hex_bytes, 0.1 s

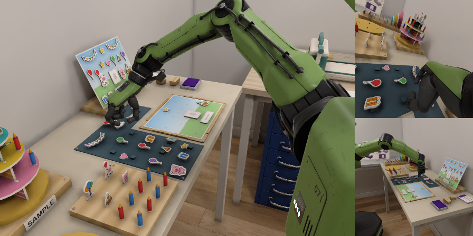R -170 487 784, 0 99 -12, -88 -6 -48, 12, tips 18 28 106, 18 66 108, 6 44 74, -10 40 66. Base. Camera 522, 0 51 86, 100 1 0

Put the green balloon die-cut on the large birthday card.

86186582180B7DA7E5E02800800800800800800800800800800800800800800800
